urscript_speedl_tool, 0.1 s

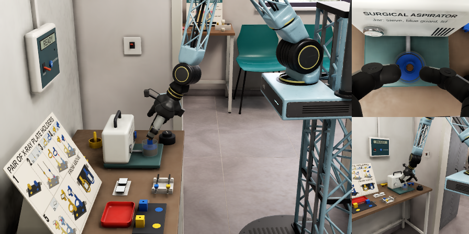R -103 679 1665, -50 86 9, 10 -5 99, 24, tips 0 -25 158, 30 125 157, 0 23 160, -30 124 157. Base. Camera 787, 0 35 94, 100 1 0

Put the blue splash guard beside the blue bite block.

speedl(in_tool([-0.036, 0.015, 0.074, 0.00, 0.00, 0.00]), a=5)
rq_move(216)
set_thumb([0.000, 0.000, 0.000])
set_index([0.000, 0.000, 0.000])
set_middle([0.000, -0.015, 0.000])
set_ring([0.000, 0.000, 0.000])
set_base([0.000, 0.000, 0.00])
